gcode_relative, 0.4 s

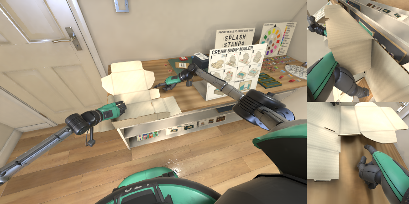R 591 -256 798, 2 9 -100, 44 89 9, 0, tips 27 84 87, 27 144 96, 6 29 78, -8 24 79, -17 27 84. L 500 101 823, 79 4 -61, 1 100 8, 81, tips 15 1 124, 21 -94 125, 4 -95 126, -12 -95 122, -28 -95 107. Base. Head -14 45. Camera 122 -20 1308, 61 -17 -77, -24 -97 3

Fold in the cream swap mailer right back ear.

T1 G91 G1 X4.2 Y55.0 Z-4.9 A2.4 B-6.0 C10.8 S0.0
T1 M100 (middle) 0.0 3.1 -4.0
T1 M100 (ring) 0.6 2.1 -4.3
T1 M100 (little) 0.0 -0.9 -3.2
T2 G91 G1 X0.0 Y0.0 Z0.0 A0.0 B0.0 C0.0 S82.4
